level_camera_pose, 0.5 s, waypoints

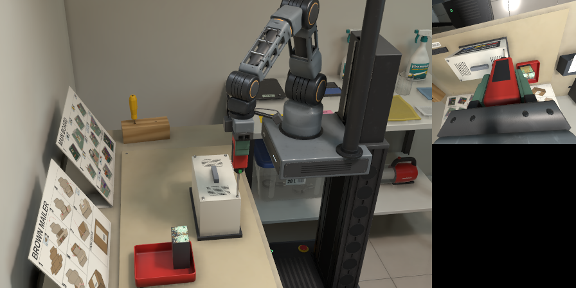R 82 783 1270, 0 100 -1, 14 -1 -99, 42. Base. Camera 1920, 1 52 85, 100 -2 0
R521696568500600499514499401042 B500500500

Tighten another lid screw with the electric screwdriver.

R520698567500600499514499401032
